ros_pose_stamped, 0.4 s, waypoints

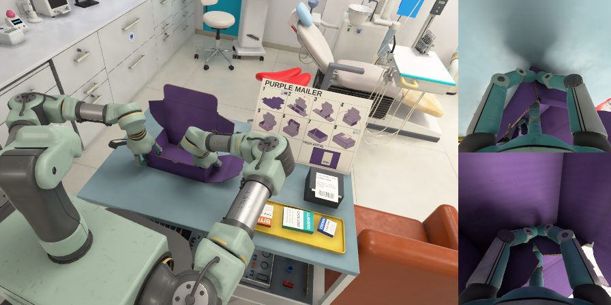R 592 -4 15, 48 -1 -88, 75 -51 42, 1, tips 0 -2 144, 6 7 146, -8 12 146. L 488 203 39, 21 1 -98, 41 91 9, 11, tips 0 11 142, 9 -1 141, -17 -9 143. Base. Camera -110 -294 809, 69 21 -69, 37 -92 9
right_pose: {position: {x: 0.5916, y: -0.0040, z: 0.0153}, orientation: {x: 0.842, y: 0.478, z: 0.213, w: 0.129}}
right_gripper: {position: 0.0006}
right_thumb: {thumb_x: 0.0000, thumb_y: -0.0017, thumb_z: 0.1438}
right_index: {index_x: 0.0062, index_y: 0.0068, index_z: 0.1459}
right_middle: {middle_x: -0.0078, middle_y: 0.0116, middle_z: 0.1455}
left_pose: {position: {x: 0.4878, y: 0.2029, z: 0.0388}, orientation: {x: 0.212, y: 0.971, z: 0.025, w: 0.102}}
left_gripper: {position: 0.0106}
left_thumb: {thumb_x: 0.0000, thumb_y: 0.0115, thumb_z: 0.1423}
left_index: {index_x: 0.0094, index_y: -0.0006, index_z: 0.1408}
left_middle: {middle_x: -0.0165, middle_y: -0.0093, middle_z: 0.1429}
base: {forward: 0.0000, left: 0.0000, turn_left: 0.000}

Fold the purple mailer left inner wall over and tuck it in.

right_pose: {position: {x: 0.5923, y: -0.0078, z: 0.0150}, orientation: {x: 0.845, y: 0.477, z: 0.204, w: 0.129}}
right_gripper: {position: 0.0005}
right_thumb: {thumb_x: 0.0000, thumb_y: 0.0040, thumb_z: 0.1409}
right_index: {index_x: -0.0050, index_y: -0.0026, index_z: 0.1386}
right_middle: {middle_x: 0.0028, middle_y: -0.0007, middle_z: 0.1392}
left_pose: {position: {x: 0.4879, y: 0.2038, z: 0.0351}, orientation: {x: 0.212, y: 0.972, z: 0.029, w: 0.098}}
left_gripper: {position: 0.0000}
left_thumb: {thumb_x: 0.0000, thumb_y: -0.0095, thumb_z: 0.1283}
left_index: {index_x: -0.0046, index_y: 0.0103, index_z: 0.1297}
left_middle: {middle_x: 0.0034, middle_y: 0.0051, middle_z: 0.1290}
